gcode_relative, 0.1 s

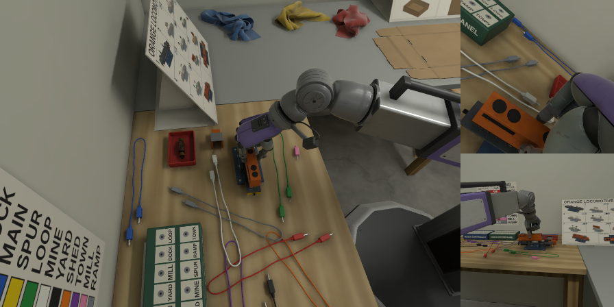R 701 -219 73, 0 0 -100, 100 -6 0, 3, tips 15 30 122, 16 63 122, 7 33 70, -8 29 64, -17 31 56. Base. Camera 804 128 625, -8 -55 -83, -99 14 0

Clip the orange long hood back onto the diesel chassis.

G91 G1 X0.0 Y0.1 Z-3.9 A0.0 B0.0 C0.0 S0.0
M100 (thumb) -0.1 1.6 -0.5
M100 (index) 0.0 -1.5 -1.0
